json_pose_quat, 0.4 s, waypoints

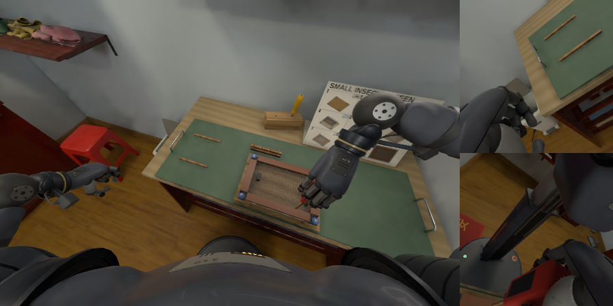R 266 -232 1063, 2 3 -100, -83 56 0, 36, tips 15 21 124, 22 71 126, 4 73 125, -12 62 120, -28 67 109. L 335 404 957, 0 0 -100, -96 30 0, 8, tips 17 -30 107, 18 -63 108, 6 -44 74, -10 -40 66, -21 -39 59. Base. Head 0 55. Camera 123 0 1455, 57 0 -82, 0 -100 0
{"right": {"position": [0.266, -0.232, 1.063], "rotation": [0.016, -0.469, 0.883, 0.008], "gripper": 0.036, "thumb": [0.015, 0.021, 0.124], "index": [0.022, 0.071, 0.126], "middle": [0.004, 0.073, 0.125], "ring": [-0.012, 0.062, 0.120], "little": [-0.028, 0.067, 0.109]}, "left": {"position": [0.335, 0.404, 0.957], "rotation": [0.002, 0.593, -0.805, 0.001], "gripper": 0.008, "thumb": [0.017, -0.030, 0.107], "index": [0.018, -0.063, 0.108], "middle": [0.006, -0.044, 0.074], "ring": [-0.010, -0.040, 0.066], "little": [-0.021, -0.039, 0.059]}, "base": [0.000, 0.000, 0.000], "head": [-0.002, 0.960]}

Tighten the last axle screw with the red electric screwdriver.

{"right": {"position": [0.300, -0.135, 1.065], "rotation": [0.016, -0.338, 0.941, 0.008], "gripper": 0.021, "thumb": [0.015, 0.060, 0.109], "index": [0.020, 0.047, 0.118], "middle": [0.004, 0.058, 0.120], "ring": [-0.012, 0.059, 0.119]}, "left": {"ring": [-0.010, -0.040, 0.065], "little": [-0.021, -0.040, 0.059]}}
